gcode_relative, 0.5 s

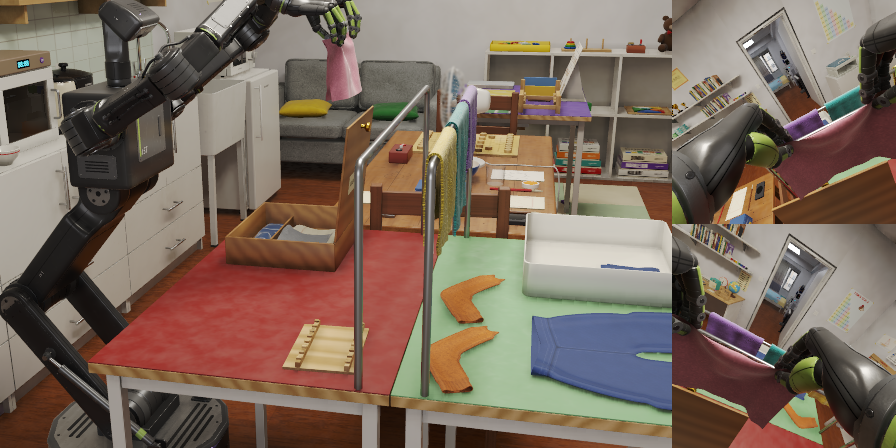R 611 -45 1350, 44 18 -88, 89 0 45, 0, tips 14 38 124, 20 51 126, 4 49 125, -12 53 121, -28 49 109. L 604 109 1352, 45 -18 -88, -89 0 -45, 0, tips 16 -40 124, 21 -54 126, 4 -53 125, -12 -52 121, -28 -50 109. Base. Camera 1051 -1970 1527, -22 93 -30, 97 22 -1

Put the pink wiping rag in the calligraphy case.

T1 G91 G1 X-0.1 Y0.6 Z0.0 A0.0 B0.0 C0.0 S0.6
T2 G91 G1 X0.0 Y0.6 Z0.0 A0.0 B0.0 C0.0 S0.5
M100 (base) 0.0 -132.7 0.0
